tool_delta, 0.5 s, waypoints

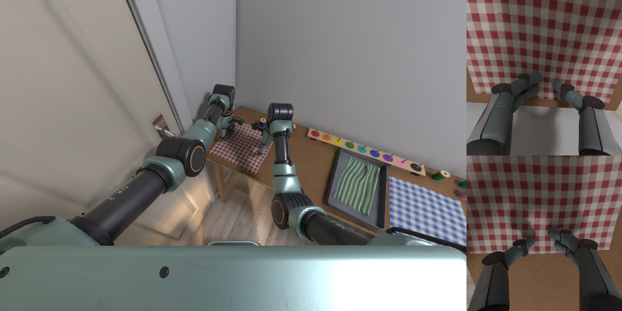R 138 597 439, -9 99 9, 45 -4 89, 25, tips 0 -24 146, 12 13 147, -12 24 147. L -27 597 522, 3 100 0, -45 2 -89, 19, tips 0 22 146, 12 -12 146, -12 -16 146. Base. Head 0 56. Camera 616, 0 83 56, 100 0 0

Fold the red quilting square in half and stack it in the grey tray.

R497498493501500500542t500481500i500527500m500518500 L497500494502498500548t500520499i500471501m500474500 B500500500
